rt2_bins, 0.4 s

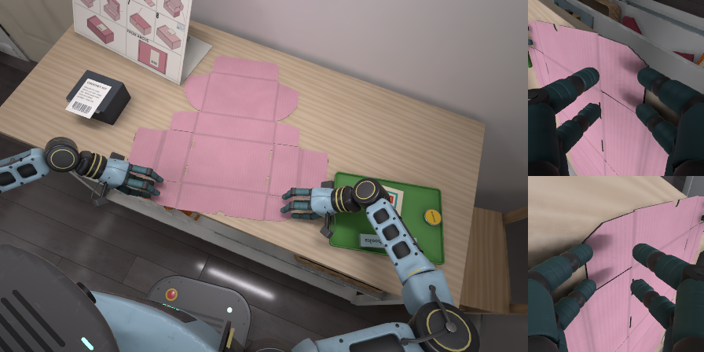R 431 -232 33, -8 73 -68, -8 67 74, 32, tips 18 -27 132, 19 22 131, -19 22 131, -19 -27 132. L 387 140 34, 9 -74 -67, -8 67 -74, 31, tips 19 26 132, 19 -22 131, -19 -22 131, -19 27 132. Base. Camera 154 -176 862, 38 4 -92, 24 -97 6

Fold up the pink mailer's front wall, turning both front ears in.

0 127 135 149 128 128 128 205 128 133 126 128 122 126 128 122 126 128 135 125 128 120 148 128 128 128 219 128 127 128 128 128 128 128 128 128 128 123 127 128 128 128
